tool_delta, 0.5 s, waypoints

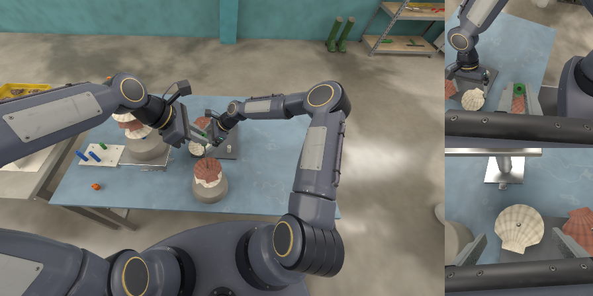R -76 686 504, -62 79 -5, -9 0 100, 110. L -55 415 316, 60 79 14, 22 0 -97, 17. Base. Camera 770, 0 83 56, 100 0 0

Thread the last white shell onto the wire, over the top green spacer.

R500500540 L480500526500500500494 B500500500
